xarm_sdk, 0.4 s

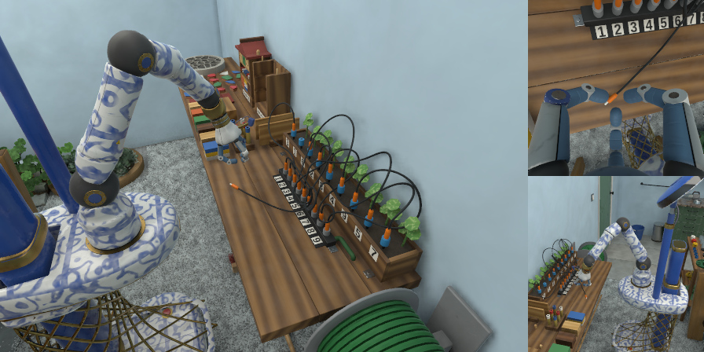R 480 177 119, 31 -19 -93, -62 -78 -5, 24, tips 0 -20 133, 17 10 133, -18 10 133. Base. Camera 278 -726 750, 24 76 -61, 95 -32 -3
arm.set_servo_cartesian([479.5, 176.9, 119.0, -176.9, -21.0, -39.8])
arm.set_gripper_position(146)
arm.move_thumb(0.0, -20.2, 132.7)
arm.move_index(17.3, 10.3, 132.7)
arm.move_middle(-17.6, 10.1, 132.9)
base.move(0.0, 0.0, 0.0)

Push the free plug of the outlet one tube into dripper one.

arm.set_servo_cartesian([448.8, 181.8, 85.4, -178.6, -1.7, -56.1])
arm.set_gripper_position(147)
arm.move_thumb(0.0, -20.8, 133.0)
arm.move_index(17.2, 10.3, 132.8)
arm.move_middle(-17.5, 10.1, 132.9)
